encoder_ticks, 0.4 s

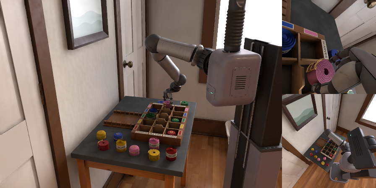R joints 110 26 -49 132 -19 55 54, 184 -472 81, 1 0 -100, 36 -93 1, 34, tips 13 7 105, 12 68 105, 5 38 53, -8 36 47. Torso joints 765. Base. Camera 524 887 679, -12 -93 -36, -99 13 -2
3299,2343,1492,3551,1833,2674,2668,34,13,7,105,12,68,105,5,38,53,-8,36,47,765,0,0,2048

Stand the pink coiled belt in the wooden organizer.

3201,2391,1592,3474,1908,2686,2631,18,13,25,103,14,51,102,5,38,53,-8,36,47,765,0,0,2048
